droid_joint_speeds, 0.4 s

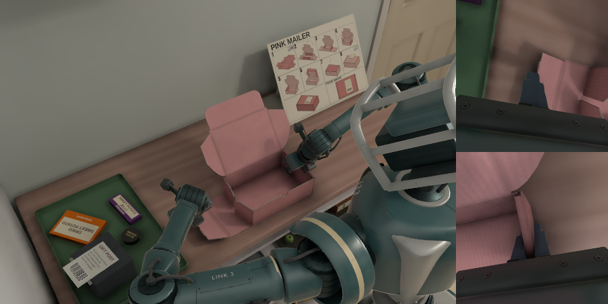R joints 100 28 -118 114 -122 66 98, 475 -94 25, 47 -1 -88, -3 -100 0, 9. L joints 87 71 -100 117 -111 55 54, 473 284 46, 43 -16 -89, -1 -99 17, 0. Torso joints 372. Base. Camera -244 635 1021, 61 -41 -68, -56 -83 0

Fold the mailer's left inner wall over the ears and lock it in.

[0.00, 0.00, 0.00, -0.01, 0.01, -0.01, -0.01, 0.93, -0.10, 0.06, 0.10, -0.05, 0.47, -0.38, -0.19, 1.00, 0.000, 0.000, 0.000, 0.000]
